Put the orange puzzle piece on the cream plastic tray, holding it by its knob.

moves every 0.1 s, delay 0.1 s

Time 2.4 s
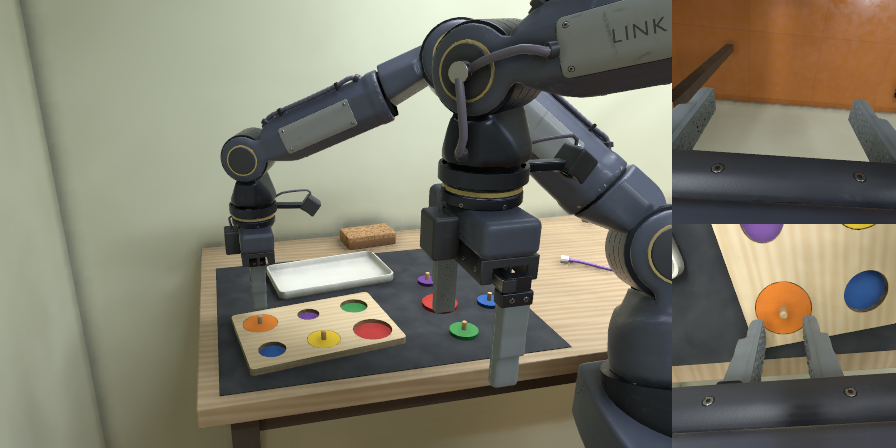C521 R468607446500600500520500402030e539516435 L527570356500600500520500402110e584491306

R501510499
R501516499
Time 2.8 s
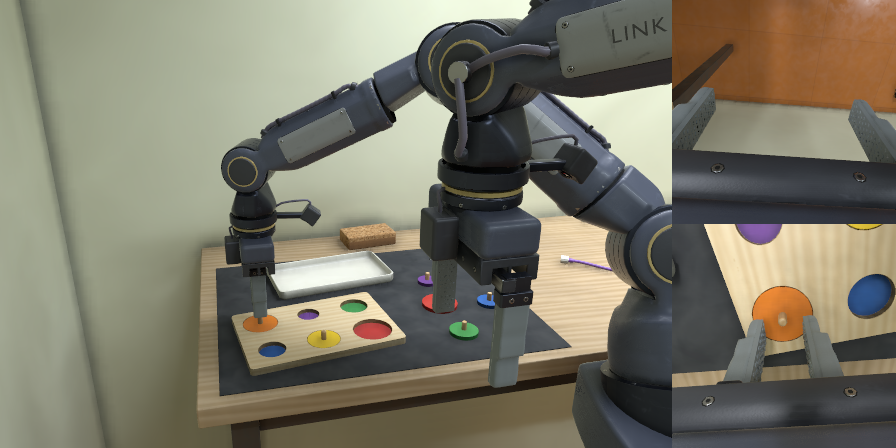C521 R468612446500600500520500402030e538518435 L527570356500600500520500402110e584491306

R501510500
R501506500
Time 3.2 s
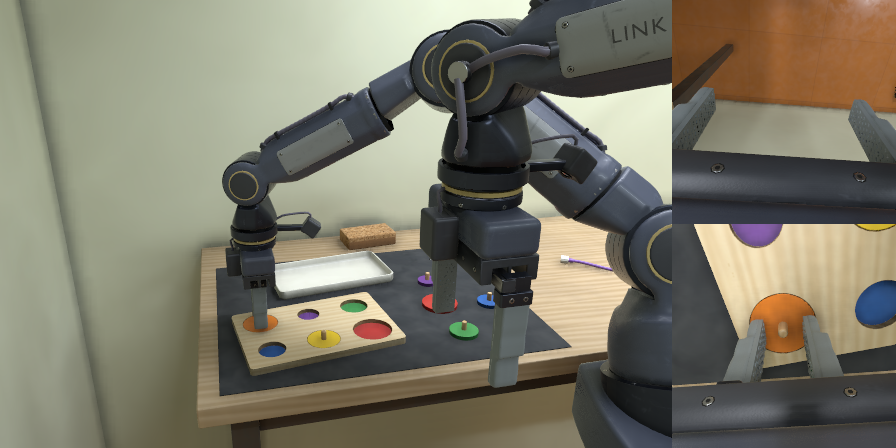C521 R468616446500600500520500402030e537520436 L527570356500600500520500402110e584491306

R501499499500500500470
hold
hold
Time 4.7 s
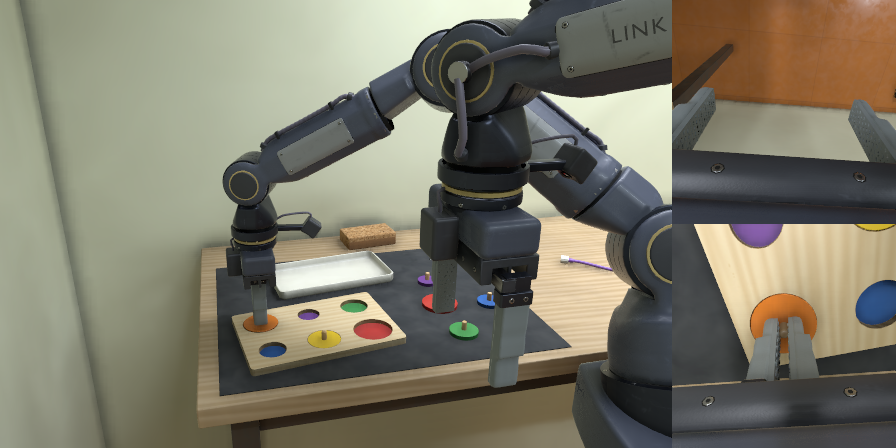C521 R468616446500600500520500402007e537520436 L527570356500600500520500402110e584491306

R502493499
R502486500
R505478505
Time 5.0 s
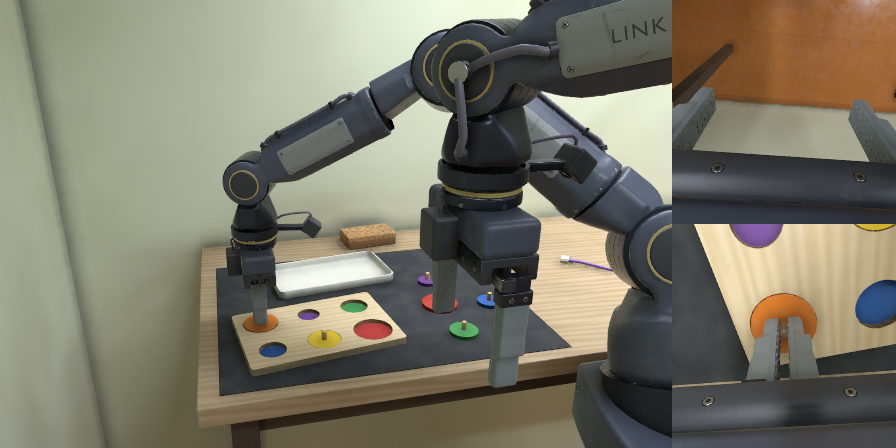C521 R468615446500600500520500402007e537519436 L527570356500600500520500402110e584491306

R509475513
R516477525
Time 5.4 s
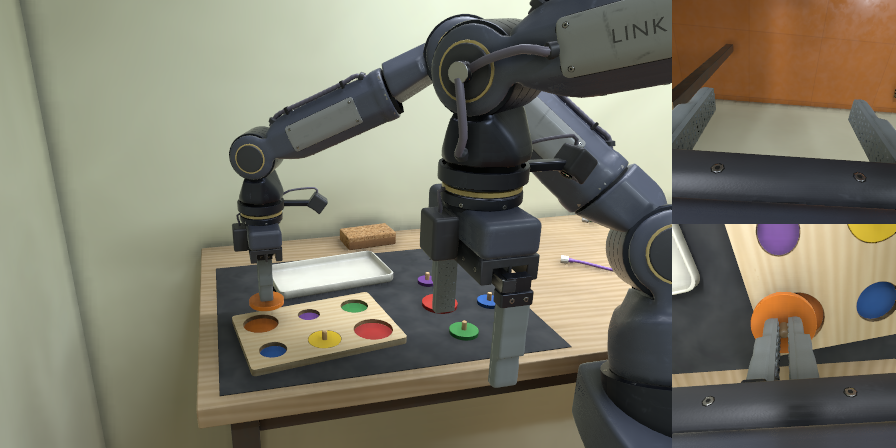C521 R472607451500600500520500402007e542515437 L527570356500600500520500402110e584491306

R526489543
R527494544
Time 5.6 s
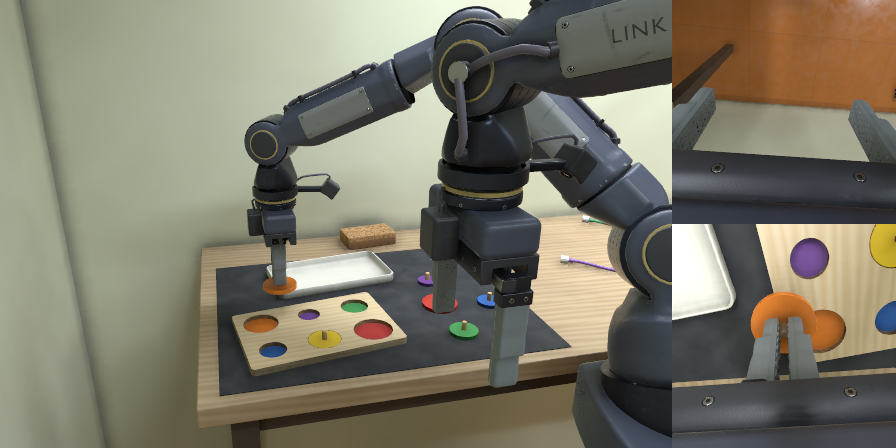C521 R477604459500600500520500402007e546513440 L527570356500600500520500402110e584491306

R528498544
R527501543
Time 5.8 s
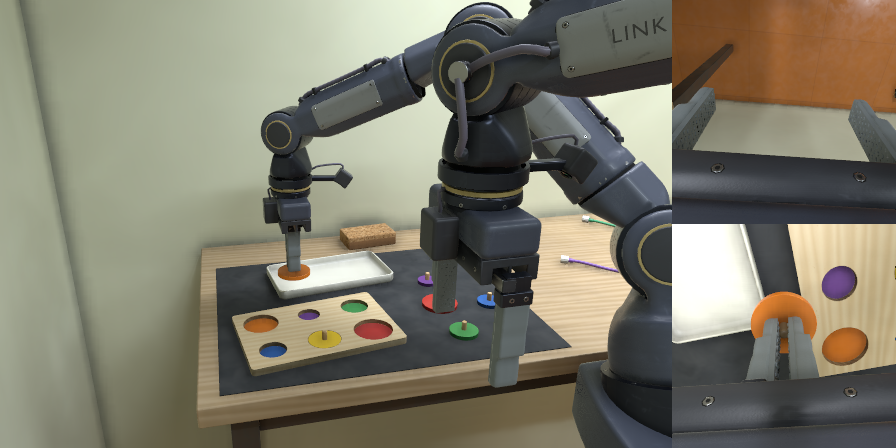C521 R482603468500600499520500402007e550512443 L527570356500600500520500402110e584491306

R527504543
R523507537
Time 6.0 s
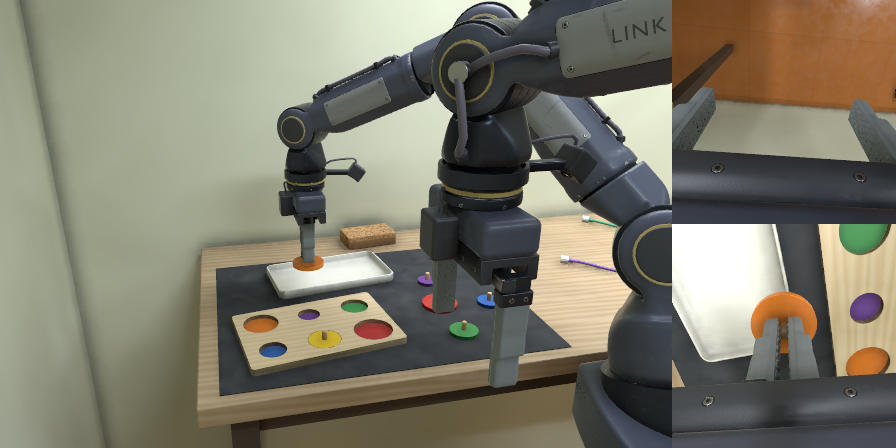C521 R488603477500600499520499402007e552512446 L527570356500600500520500402110e584491306

R519510530
R512512520
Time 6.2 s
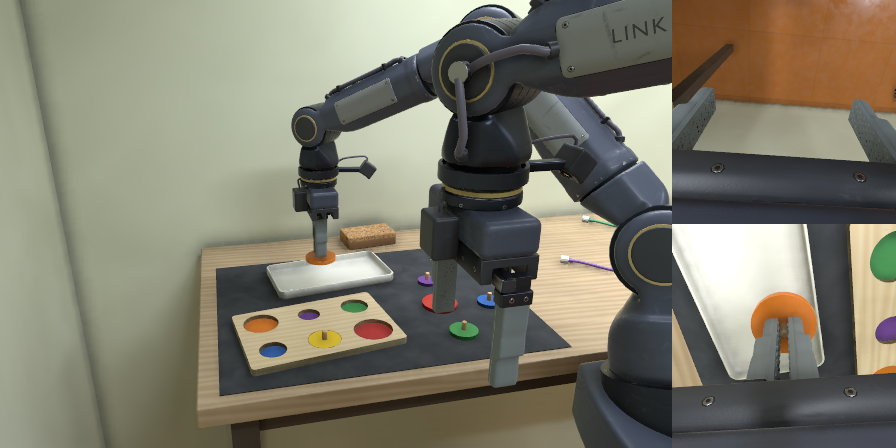C521 R493604485500600499520499402007e554513449 L527570356500600500520500402110e584491306

R508511512
R504507505501500500500
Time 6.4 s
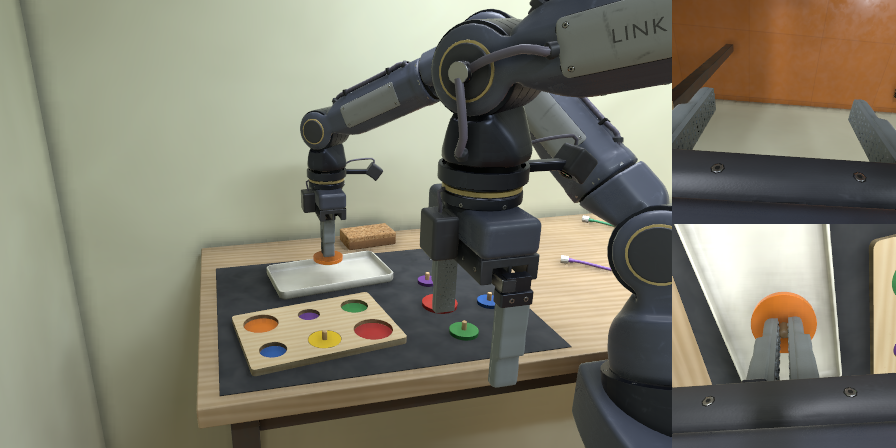C521 R495607490500600499520499402007e554514451 L527570356500600500520500402110e584491306

hold
R501499499
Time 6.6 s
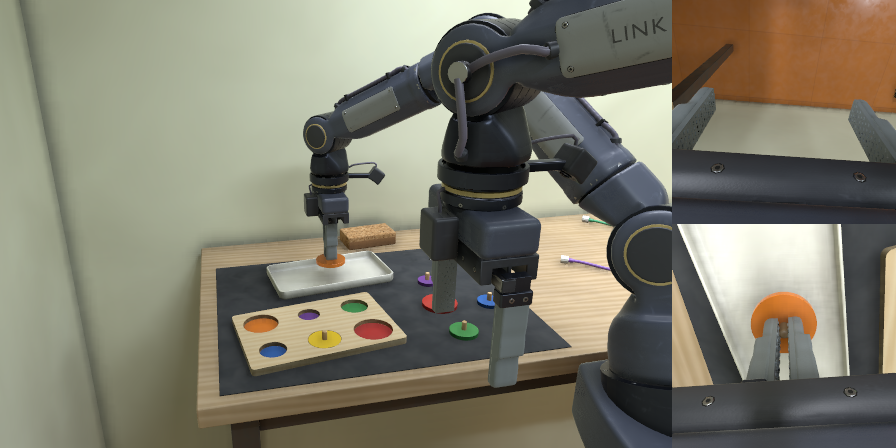C521 R496609491500600500520500402007e554515452 L527570356500600500520500402110e584491306

hold
R501500499
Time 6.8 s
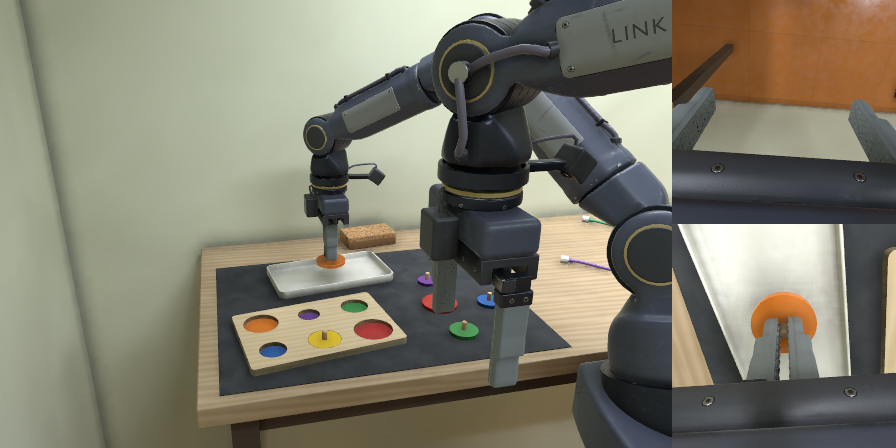C521 R496609491500600500520500402007e554515452 L527570356500600500520500402110e584491306

R501505499
R501510499
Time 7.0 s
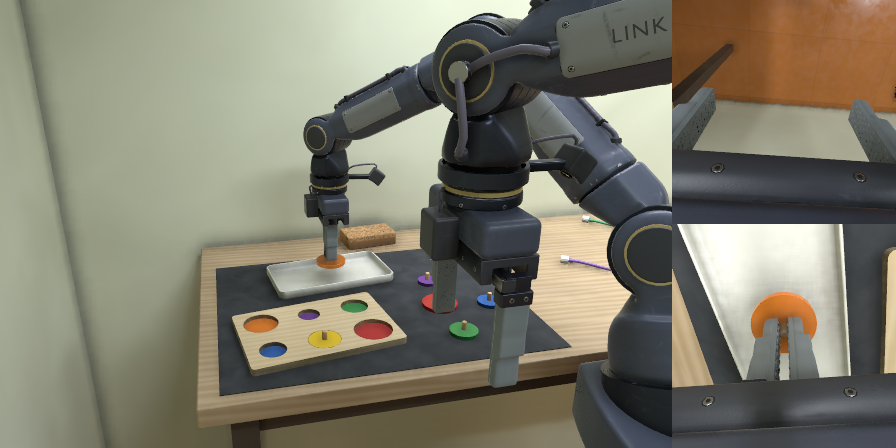C521 R496610491500600500520500402007e554515452 L527570356500600500520500402110e584491306

R501512499
R501512499
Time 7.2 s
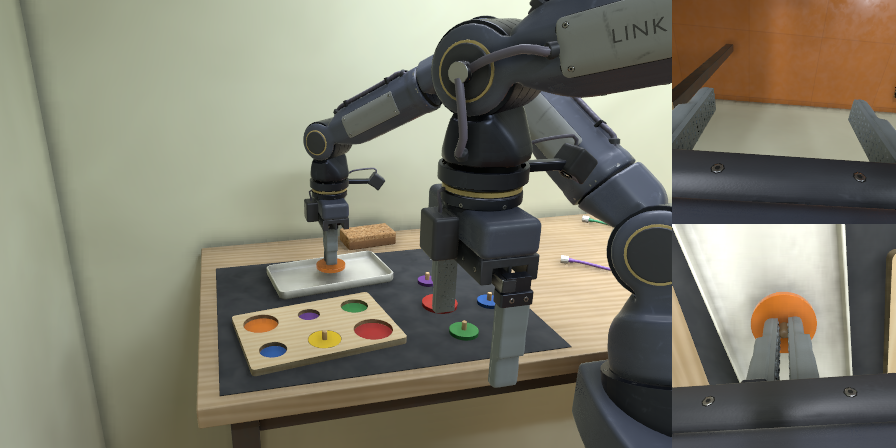C521 R496612491500600500520500402007e554516452 L527570356500600500520500402110e584491306

R501509499
R502506500
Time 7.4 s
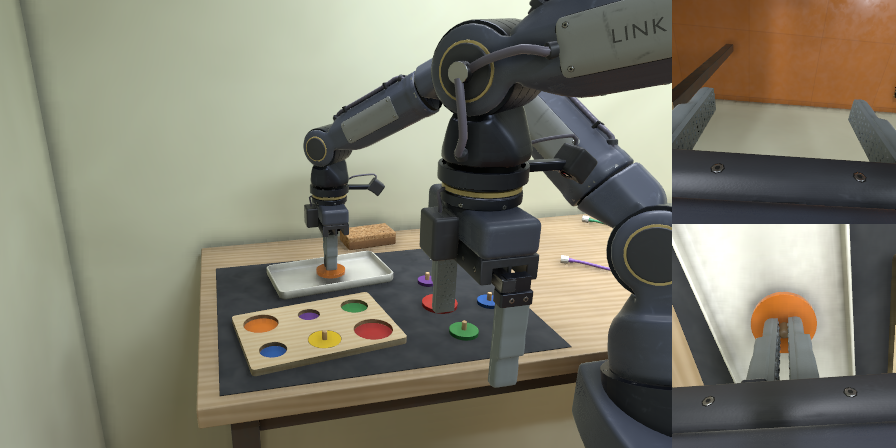C521 R496615491500600500520500402007e553517453 L527570356500600500520500402110e584491306

R501502500
hold
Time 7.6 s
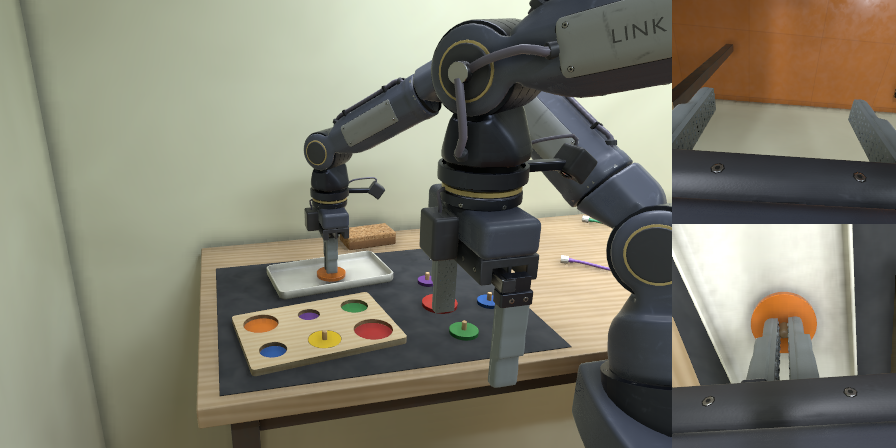C521 R496616491500600500520500402007e552517453 L527570356500600500520500402110e584491306

hold
hold
R501499499500500500523
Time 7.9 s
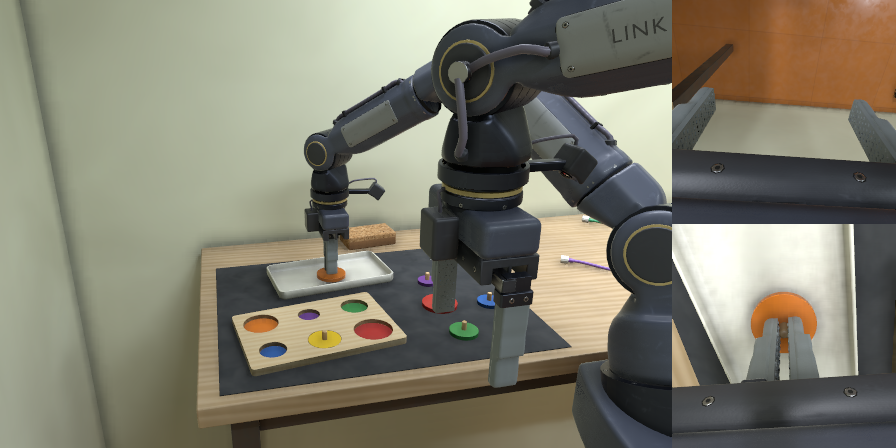C521 R496616491500600500520500402007e552518453 L527570356500600500520500402110e584491306

hold
hold
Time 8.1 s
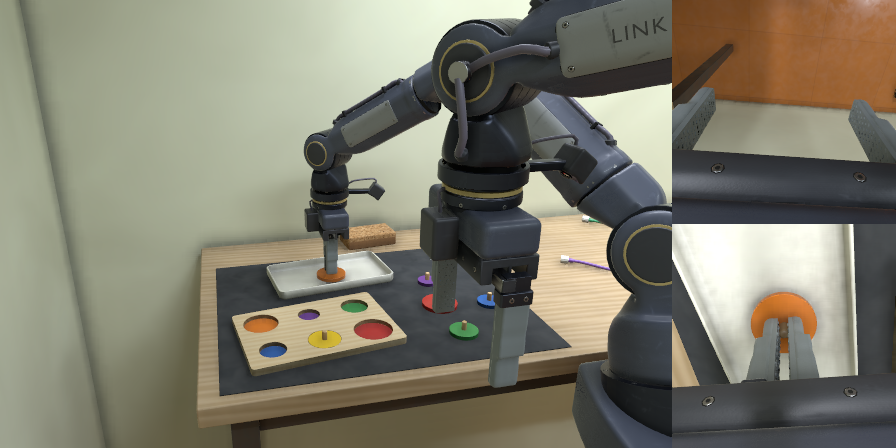C521 R496616491500600500520500402007e552518453 L527570356500600500520500402110e584491306

hold
hold
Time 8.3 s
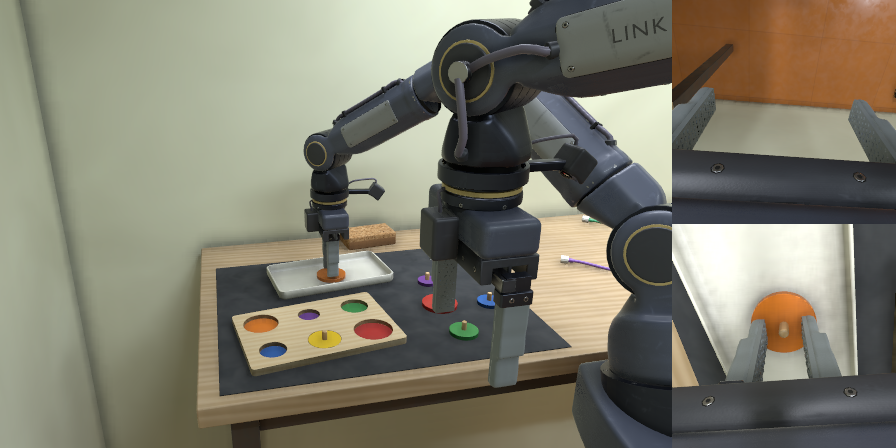C521 R496616491500600500520500402030e552518453 L527570356500600500520500402110e584491306

hold
R501497499
R501489499
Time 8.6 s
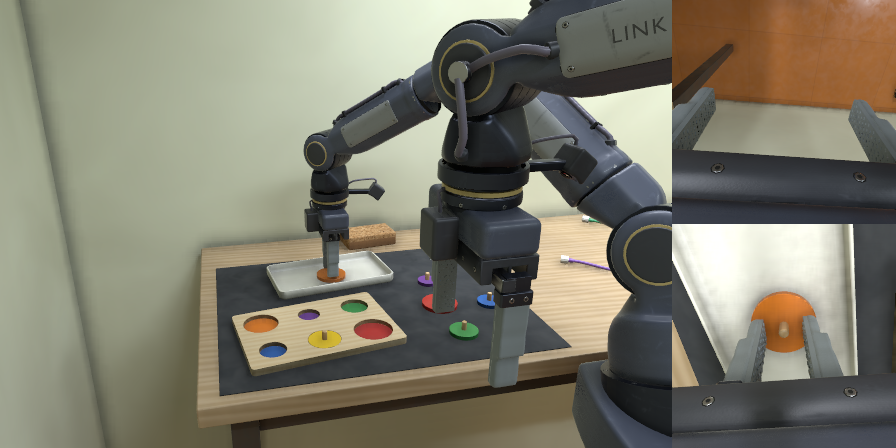C521 R496616491500600500520500402030e552518453 L527570356500600500520500402110e584491306

R501479499500500500527
R501467500
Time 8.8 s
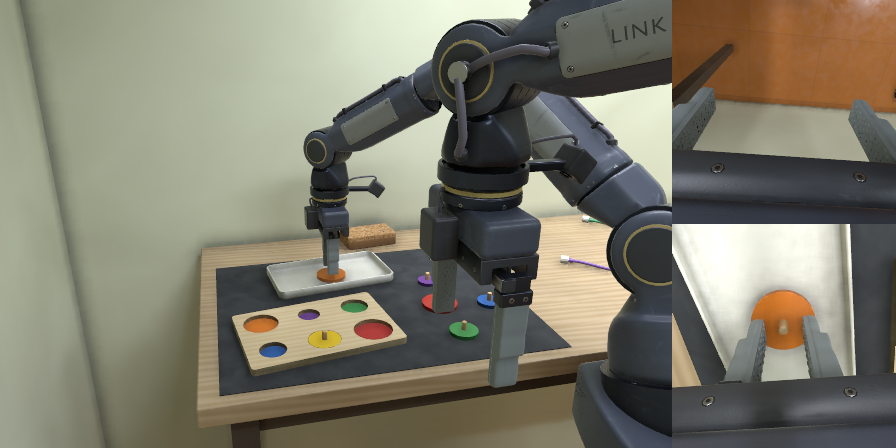C521 R496614491500600500520500402030e553517453 L527570356500600500520500402110e584491306

R502460499500500500540
R501456499500500500540
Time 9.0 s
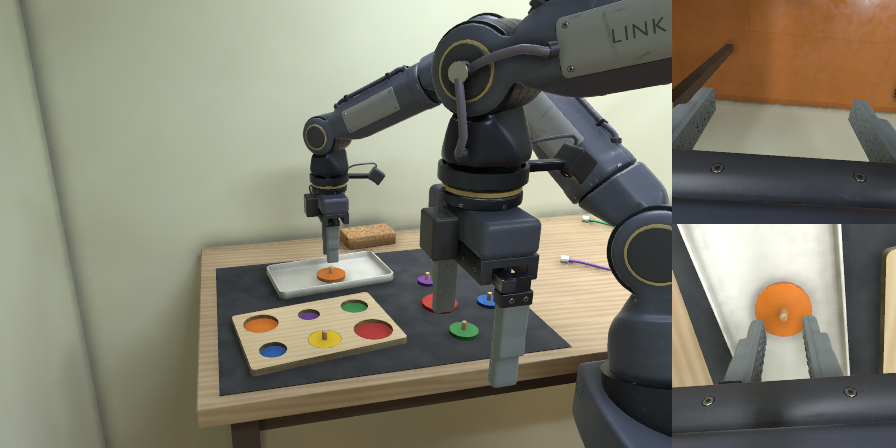C521 R496607491500600500520500402030e554515452 L527570356500600500520500402110e584491306

R501458499500500500540
R501464500500500500540
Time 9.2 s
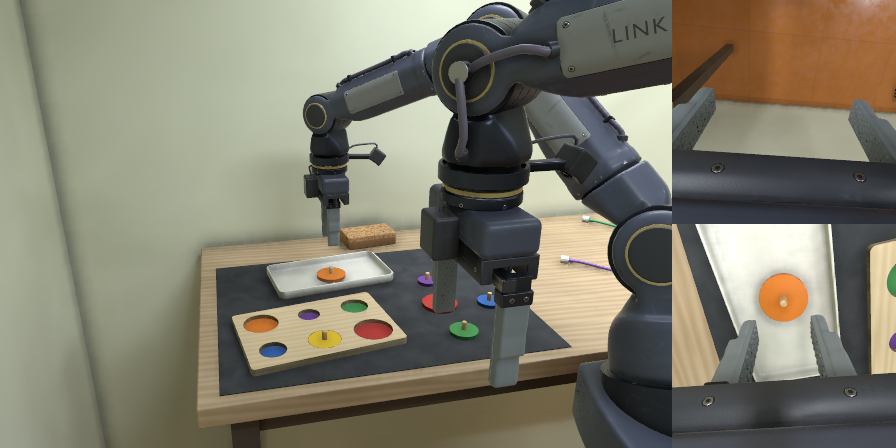C521 R496598491500600500520500402050e556512450 L527570356500600500520500402110e584491306

R502472500500500500540
R501484499500500500539
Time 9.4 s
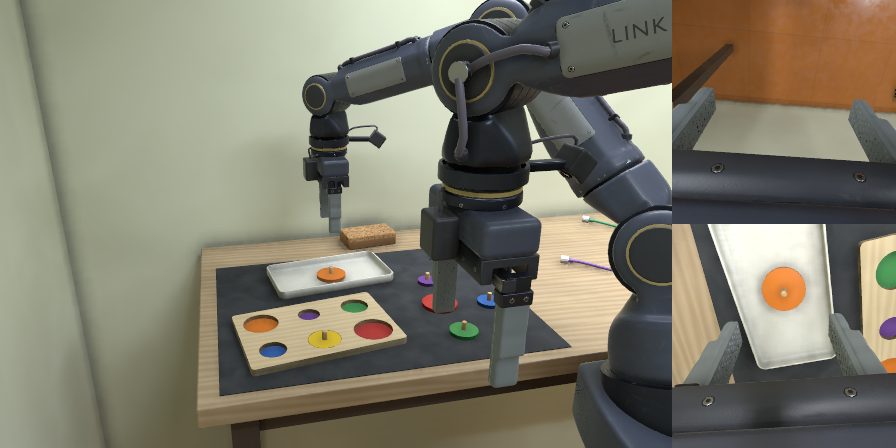C521 R496591491500600500520500402078e558510449 L527570356500600500520500402110e584491306

R501494499
hold
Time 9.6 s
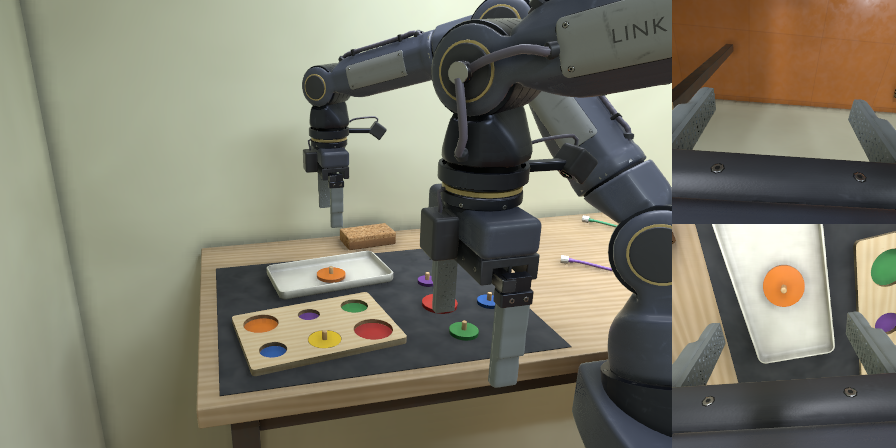C521 R496588491500600500520500402107e559509448 L527570356500600500520500402110e584491306

hold
hold
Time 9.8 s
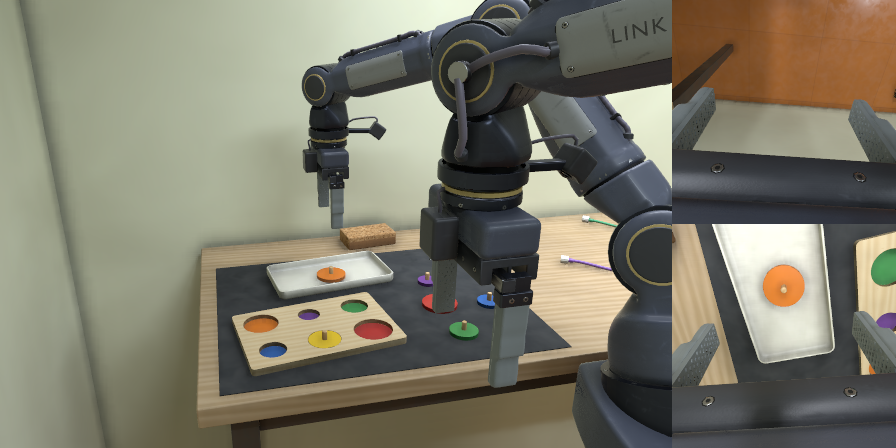C521 R496589491500600500520500402110e559509448 L527570356500600500520500402110e584491306

hold
hold
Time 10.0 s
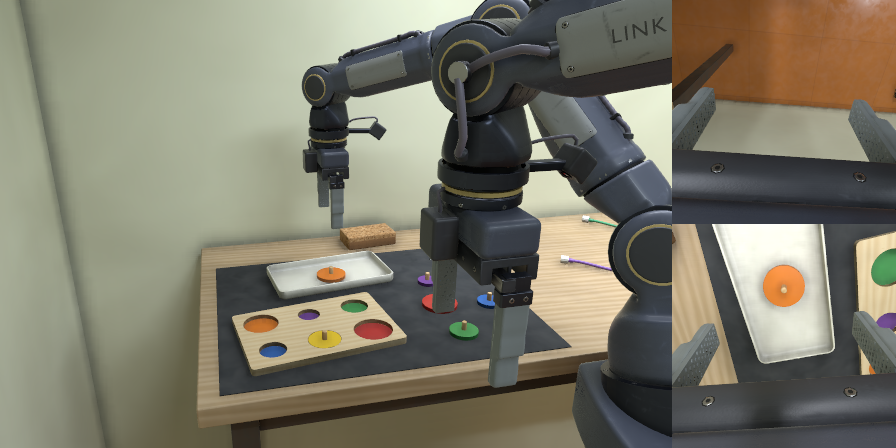C521 R496589491500600500520500402110e559509448 L527570356500600500520500402110e584491306

hold
hold
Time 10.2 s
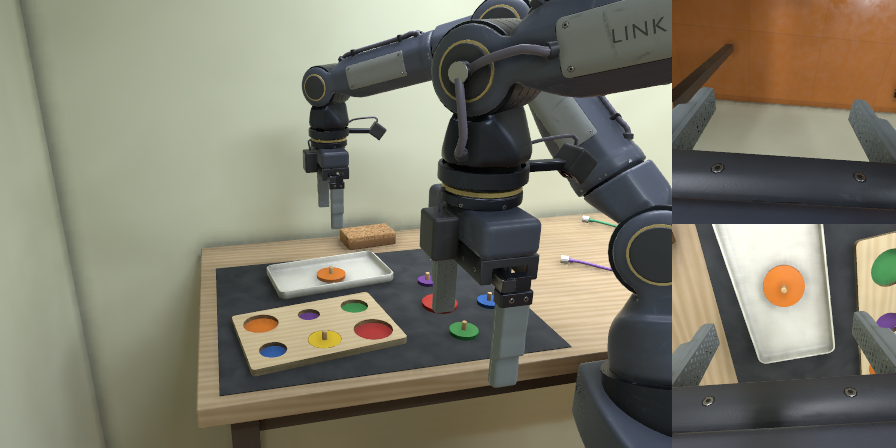C521 R496589491500600500520500402110e559509448 L527570356500600500520500402110e584491306

hold
hold
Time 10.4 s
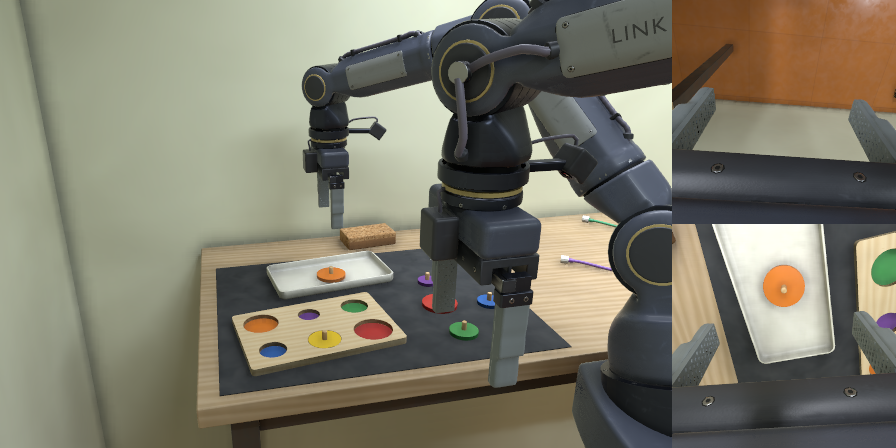C521 R496589491500600500520500402110e559509448 L527570356500600500520500402110e584491306

done
